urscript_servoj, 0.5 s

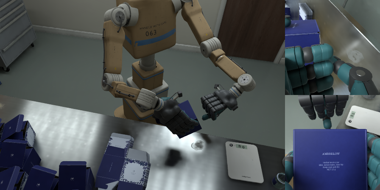R joints 32 28 88 71 -89 39, 618 -174 210, 25 70 -67, 94 -34 0, 120, tips 0 -79 180, 43 67 183, 14 67 183, -14 67 183, -43 67 183. L joints 57 6 41 61 -91 -88, 649 -35 160, -11 -77 -63, 14 62 -77, 0, tips 0 0 181, 43 -9 145, 14 -9 145, -14 -9 145, -43 -9 145. Torso joints 530. Camera 1139 -732 1125, -60 36 -72, 52 85 0
servoj([0.5584, 0.4945, 1.5274, 1.2328, -1.5570, 0.6729]) # right
rq_move(59) # right
set_thumb([0.000, -0.079, 0.180]) # right
set_index([0.043, 0.067, 0.183]) # right
set_middle([0.014, 0.067, 0.183]) # right
set_ring([-0.014, 0.067, 0.183]) # right
set_little([-0.043, 0.067, 0.183]) # right
servoj([0.9878, 0.1067, 0.7140, 1.0725, -1.5818, -1.5398]) # left
rq_move(255) # left
set_thumb([0.000, 0.000, 0.181]) # left
set_index([0.043, -0.009, 0.145]) # left
set_middle([0.014, -0.009, 0.145]) # left
set_ring([-0.014, -0.009, 0.145]) # left
set_little([-0.043, -0.009, 0.145]) # left
set_torso([0.530])

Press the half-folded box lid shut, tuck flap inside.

servoj([0.5578, 0.4964, 1.5277, 1.2348, -1.5570, 0.6722]) # right
rq_move(84) # right
set_thumb([0.000, -0.076, 0.181]) # right
set_index([0.043, 0.066, 0.183]) # right
set_middle([0.014, 0.066, 0.183]) # right
set_ring([-0.014, 0.066, 0.183]) # right
set_little([-0.043, 0.065, 0.183]) # right
servoj([1.0174, 0.1478, 0.6454, 1.1545, -1.6099, -1.5948]) # left
set_index([0.043, -0.010, 0.145]) # left
